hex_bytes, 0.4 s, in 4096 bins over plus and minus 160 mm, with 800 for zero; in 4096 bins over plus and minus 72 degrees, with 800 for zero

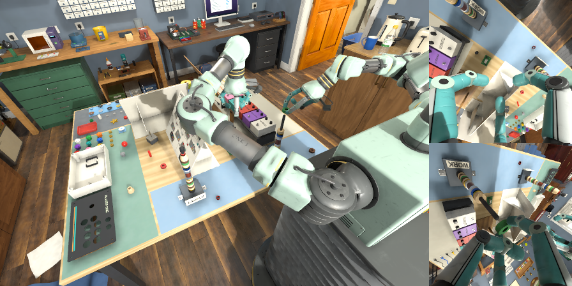R 295 519 716, -66 75 0, -75 -66 0, 35, tips 0 28 102, 19 11 148, -24 10 149. L 60 487 689, 0 100 0, 0 0 -100, 44, tips 0 31 132, 26 -15 132, -26 -15 132. Base. Camera 857, -4 70 71, 100 5 0

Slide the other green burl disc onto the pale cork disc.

7F47DA822800800800DC3800800800800800800800800800800800800800800800AFF800800800800800800800800800800800800
